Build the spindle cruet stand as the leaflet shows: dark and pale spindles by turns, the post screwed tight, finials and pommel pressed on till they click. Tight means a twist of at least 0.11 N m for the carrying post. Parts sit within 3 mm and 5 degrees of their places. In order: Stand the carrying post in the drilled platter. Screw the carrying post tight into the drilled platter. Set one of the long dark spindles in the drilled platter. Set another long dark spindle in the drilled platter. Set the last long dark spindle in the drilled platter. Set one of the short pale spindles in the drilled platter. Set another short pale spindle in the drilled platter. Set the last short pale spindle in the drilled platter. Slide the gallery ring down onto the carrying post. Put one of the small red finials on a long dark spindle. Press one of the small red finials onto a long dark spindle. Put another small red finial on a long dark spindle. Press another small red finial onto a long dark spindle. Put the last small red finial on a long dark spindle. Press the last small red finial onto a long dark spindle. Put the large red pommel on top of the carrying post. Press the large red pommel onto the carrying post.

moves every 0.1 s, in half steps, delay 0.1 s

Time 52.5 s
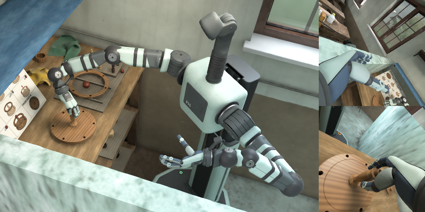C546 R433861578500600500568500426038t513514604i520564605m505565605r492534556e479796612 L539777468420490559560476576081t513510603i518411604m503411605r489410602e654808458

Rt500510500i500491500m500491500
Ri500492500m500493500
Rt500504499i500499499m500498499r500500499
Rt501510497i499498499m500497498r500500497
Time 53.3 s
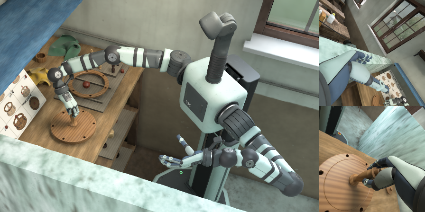C546 R433861578501600500567500425022t513522604i520557605m505557604r492534553e479794613 L539777469420490559560476576081t513510603i518411604m503411605r489410602e654808458

R506500497500582503500r500500498
R504498498499600501500m499493498r500500498
R501498499499608501500i499494498r500500498e530390497
R501500499500614500500t503520494r500500498
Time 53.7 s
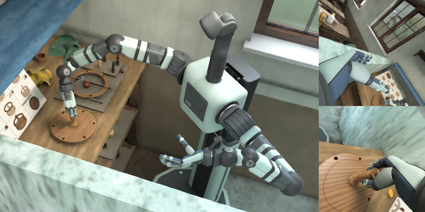C546 R433861577500600500510500401022t512521604i520555605m505556604r492534550e483772613 L539777469420490559560476576081t513510603i518411604m503411605r489410602e654808458

R501500499500616500500
R501500499501618501500
R501500499501618501500r500501499
R501500499501616501500
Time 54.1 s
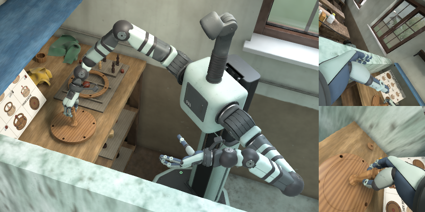C546 R433861577501600500431501427021t512522604i520556604m505556605r492534549e490757609 L539777469420490559560476576081t513510603i518411604m503411605r489410602e654808457

R501500499501614501500
R501500499501612501500
R501498499501612501500t502518494i499492498r500501499
R500498500501616501500
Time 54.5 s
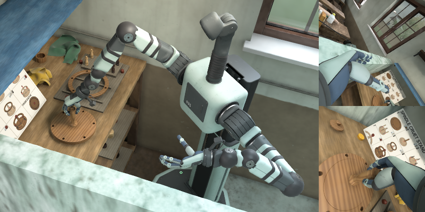C546 R433861577501600500400501501021t512522604i520557604m505556605r492535548e494755592 L539777468420490559560476576081t513510603i518411604m503411605r489410602e654808457

R500498500501618501500
R501498501501618501500
R501498501501618501500i499493498
R503498500500590503500t501508498i500496499m500496499
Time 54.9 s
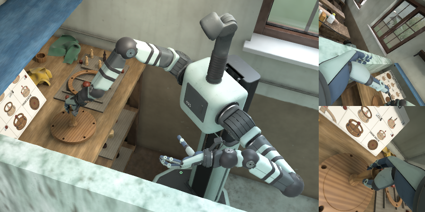C546 R433862577501600500435500576021t512522604i520556605m505556605r492536547e493766576 L539777468420489559560476576081t513510603i518411604m503411605r489410602e654808458

R504498498499546501500t500499500i500500499m500499500
Ri500501500m500500499
R504498501m500500499
Rt500499500i500501500m500500499
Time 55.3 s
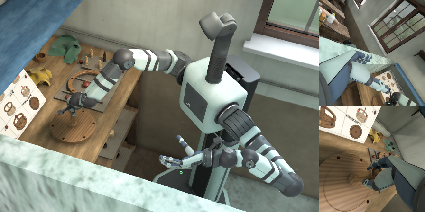C546 R433861577500600500461500592025t512521604i520558605m505558605r492536547e492769574 L539777468420490559560476576081t513510603i518411604m503411605r489410602e654808458

Rt500498500m500501500
Rt500494500i499504500m500505500r500500501
Ri499506500m500506500r500499504
Ri499506500r500499504
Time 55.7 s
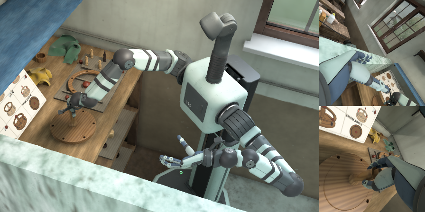C546 R433861577500600500461500592031t512517604i520561605m505561605r492536548e492769574 L539777468420489559560476576081t513510603i518411604m503411605r489410602e654808458

Rt501499500i500502500m500501500r500499505
R500500503500470500500t501497500i500503500m500502500r500499504
R499500504501422499500t500493500i501506500m501506500r500499504
R499498504501392499500i500505500
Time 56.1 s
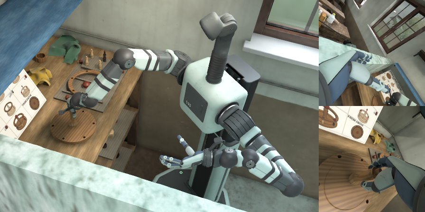C546 R433862577500600500447500585039t513514604i519566605m505565605r492534554e493765577 L539777468420489559560476576081t513510603i518411604m503411605r489410602e654808458

R503498503499382499500
R503500503499384499500
R501502501499386499500
R500502500499390499500
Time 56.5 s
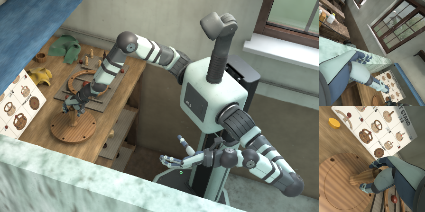C546 R434861577501600501401501515049t512509604i519570605m506570605r492534555e494755593 L539777468420489559560476576081t513510603i518411604m503411605r489410602e654808458

R499500501497388500500
R499498501496386499500
R500500503499384499500
R501500501499380499500
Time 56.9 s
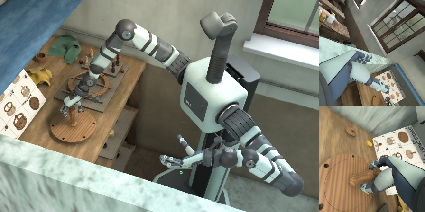C546 R433861577500600500421500438049t512508604i519570605m506570605r492534555e490758610 L539777468420490559560476576081t513510603i518411604m503411605r489410602e654808458

R501500501499380499500
R502500504500382500500t500503500i500497500m500497500
R503498503500386500500t501507500m500498500
R503498500499388499500t500503500
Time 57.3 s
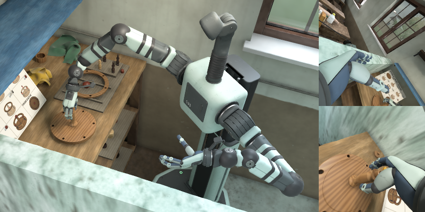C546 R433861577500600500497500400046t512510604i519569605m506569605r492534555e483774613 L539777468420490559560476576081t513510603i518411604m503411605r489410602e654808458

R503500503501400499500t500503500i500496500m500496500
R500500508503408500500t500504500i500497500m500497500e483604489
R502498507499438499500t501512499i500494500m499494499r500500498
R506494503497474497500t500499500i500500501m499500500r500500499
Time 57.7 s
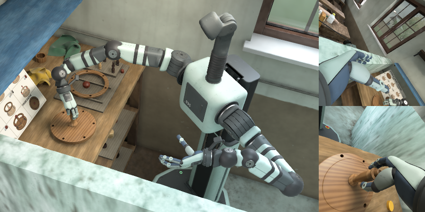C546 R433861577500600500563500423037t513515604i519565605m506565605r492534555e479795612 L539777468420490559560476576081t513510603i518411604m503411605r489410602e654808458

Rt500497501i500500501m500500501r500500501
Rt500494501
Rt500499500i500499500r500500501
R503500500t500505500i500496500m500496500
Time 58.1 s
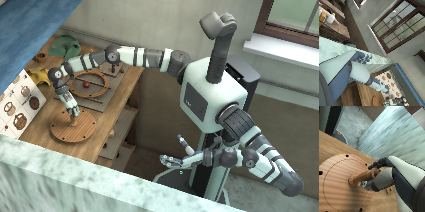C546 R433861578500600500567499426038t513514605i519564606m505565606r492534556e479795612 L539777469420490559560476576081t513510603i518411604m503411605r489410602e654808458

Rt500509500i500492500m500493500
Rt500511500i500490500m500490500
Rt500502500i500494500m500494500
Rt500499500m500494500
